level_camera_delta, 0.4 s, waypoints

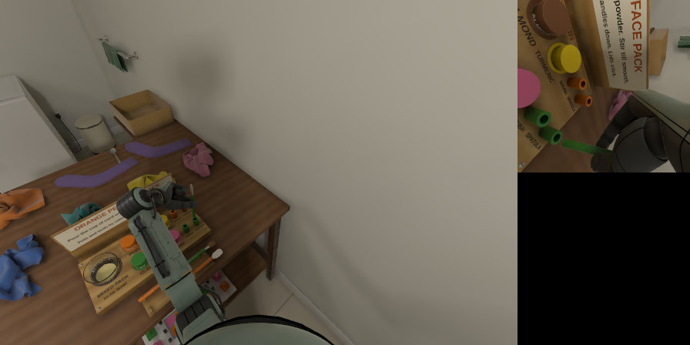R -252 676 536, 69 66 32, -59 24 77, 0, tips 20 43 148, 22 68 150, 8 54 76, -13 52 67. Base. Head 0 44. Camera 814, 0 70 72, 100 0 0

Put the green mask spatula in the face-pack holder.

R500503499503500500500t502512497i502489496m500500500r500500500 B500500500
